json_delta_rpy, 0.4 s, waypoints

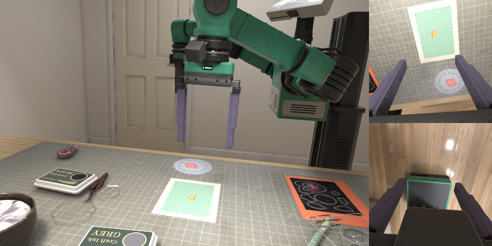R 496 21 896, 0 0 -100, 0 -100 0, 80. L 328 594 875, 1 0 -100, 100 -9 1, 80. Camera 282 1062 1017, 17 -96 -24, -98 -19 4

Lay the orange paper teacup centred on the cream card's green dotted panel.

{"right": {"position": {"x": 0.0, "y": -0.3, "z": 0.3}, "rotation": {"roll": 0.0, "pitch": -0.1, "yaw": 0.0}}, "left": {"position": {"x": -3.6, "y": -12.9, "z": 24.0}, "rotation": {"roll": 0.3, "pitch": 0.2, "yaw": -0.8}}}
